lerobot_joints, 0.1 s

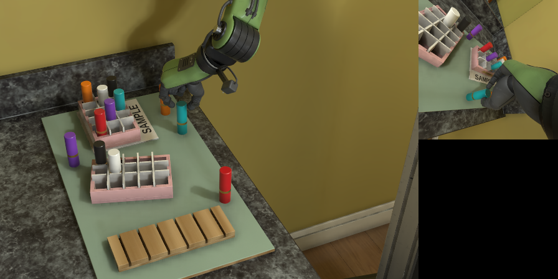R joints -46 55 102 -68 94, 162 -549 82, -29 -19 -94, 45 -89 4, 13, tips 15 28 124, 15 68 125, 6 43 74, -10 40 66. Torso joints 858. Base. Camera 1030 87 814, -66 -43 -61, -55 84 0
{"j1.pos": -46.4, "j2.pos": 55.4, "j3.pos": 101.7, "j4.pos": -68.0, "j5.pos": 94.3, "grip.pos": 13, "thumb_x.pos": 15.0, "thumb_y.pos": 28.1, "thumb_z.pos": 124.0, "index_x.pos": 15.2, "index_y.pos": 68.1, "index_z.pos": 125.3, "middle_x.pos": 6.2, "middle_y.pos": 43.4, "middle_z.pos": 73.7, "ring_x.pos": -9.7, "ring_y.pos": 40.3, "ring_z.pos": 65.7, "t1.pos": 857.6, "forward.pos": 0.0, "left.pos": 0.0, "turn_left.pos": 0.0}

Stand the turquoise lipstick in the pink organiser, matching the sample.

{"j1.pos": -45.0, "j2.pos": 54.1, "j3.pos": 100.4, "j4.pos": -68.1, "j5.pos": 93.4, "grip.pos": 9, "thumb_x.pos": 15.0, "thumb_y.pos": 30.2, "thumb_z.pos": 124.3, "index_x.pos": 15.2, "index_y.pos": 63.4, "index_z.pos": 125.3, "middle_x.pos": 6.1, "middle_y.pos": 43.2, "middle_z.pos": 73.4, "ring_x.pos": -9.8, "ring_y.pos": 40.3, "ring_z.pos": 65.3, "t1.pos": 857.7, "forward.pos": 0.0, "left.pos": 0.0, "turn_left.pos": 0.0}
